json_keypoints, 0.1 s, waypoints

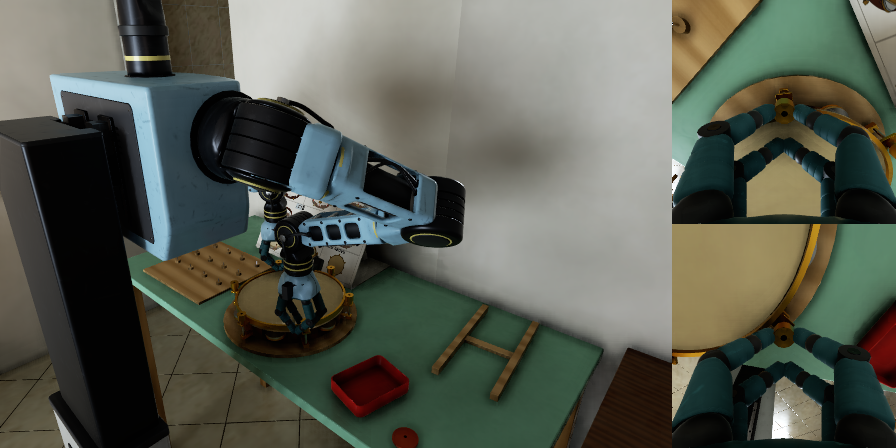R 277 -56 81, 0 0 -100, 25 -97 0, 13, tips 19 -15 130, 19 15 130, -19 5 127, -19 -5 127. L 430 194 82, 0 0 -100, 79 -62 0, 13, tips 18 15 130, 19 -14 130, -19 -5 127, -19 5 127. Base. Camera -268 -658 651, 68 62 -38, 67 -74 0
{"right": {"points": [277.1, -55.3, 201.2, 272.7, -39.5, 81.2, 281.0, -71.9, 81.3], "thumb": [18.8, -14.8, 129.6], "index": [18.6, 14.8, 130.5], "middle": [-18.6, 5.4, 126.9], "ring": [-18.6, -5.0, 127.0]}, "left": {"points": [430.1, 194.0, 201.6, 443.5, 183.3, 81.6, 417.3, 203.8, 81.5], "thumb": [18.4, 15.1, 130.0], "index": [18.6, -14.4, 130.3], "middle": [-18.6, -5.2, 127.0], "ring": [-18.6, 5.2, 127.0]}, "base": [0.0, 0.0, 0.000]}

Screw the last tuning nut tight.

{"right": {"points": [279.8, -39.4, 200.8, 285.5, -31.6, 80.8, 273.4, -47.5, 80.8], "thumb": [18.8, 3.1, 121.7], "index": [18.6, -14.2, 114.5], "middle": [-18.6, -13.0, 116.2], "ring": [-18.6, 13.3, 116.3]}, "left": {"points": [423.4, 208.7, 201.9, 422.7, 198.0, 81.9, 423.4, 218.2, 81.8], "thumb": [18.3, -3.4, 121.8], "index": [18.6, 13.7, 115.3], "middle": [-18.6, 11.8, 116.9], "ring": [-18.6, -11.8, 117.0]}, "base": [0.1, -0.2, 0.000]}
